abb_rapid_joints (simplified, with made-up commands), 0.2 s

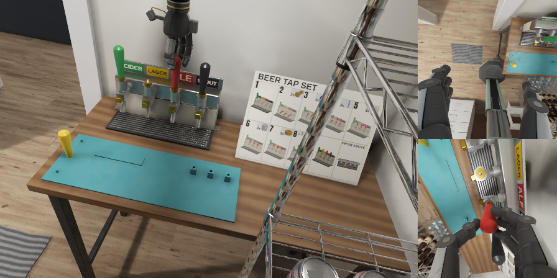R joints 102 35 -120 62 -75 19 126, 645 -365 283, -1 -1 -100, 99 -16 -1, 27, tips 0 -20 145, 23 15 145, 0 24 147, -23 15 145. L joints 143 19 -128 93 -72 48 -115, 536 144 543, 0 0 -100, 0 -100 0, 126, tips 0 76 145, 23 -74 147, 0 -74 147, -23 -74 147. Torso joints 897. Base. Camera -111 -552 671, 75 5 -66, 17 -98 12
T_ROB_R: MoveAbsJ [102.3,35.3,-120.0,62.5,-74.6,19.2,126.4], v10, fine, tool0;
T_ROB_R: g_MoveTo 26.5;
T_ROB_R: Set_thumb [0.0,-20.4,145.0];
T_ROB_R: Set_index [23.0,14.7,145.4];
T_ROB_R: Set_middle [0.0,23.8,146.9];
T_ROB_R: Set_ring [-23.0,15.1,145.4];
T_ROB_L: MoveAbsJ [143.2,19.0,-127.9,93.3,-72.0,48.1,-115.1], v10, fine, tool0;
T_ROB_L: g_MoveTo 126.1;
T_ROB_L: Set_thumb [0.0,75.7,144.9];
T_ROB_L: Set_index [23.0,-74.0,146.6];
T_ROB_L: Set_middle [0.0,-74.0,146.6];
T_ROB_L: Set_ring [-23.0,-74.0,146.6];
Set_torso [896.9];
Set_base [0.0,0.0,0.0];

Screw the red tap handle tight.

T_ROB_R: MoveAbsJ [99.6,35.8,-114.5,60.7,-77.6,16.2,150.6], v150, fine, tool0;
T_ROB_R: g_MoveTo 11.6;
T_ROB_R: Set_thumb [0.0,-11.9,142.6];
T_ROB_R: Set_index [23.0,13.2,144.9];
T_ROB_R: Set_middle [0.0,12.0,143.4];
T_ROB_R: Set_ring [-23.0,14.1,145.4];
T_ROB_L: MoveAbsJ [143.0,19.1,-127.8,93.4,-71.9,48.0,-115.0], v20, fine, tool0;
Set_torso [898.8];
Set_base [0.1,0.1,0.0];
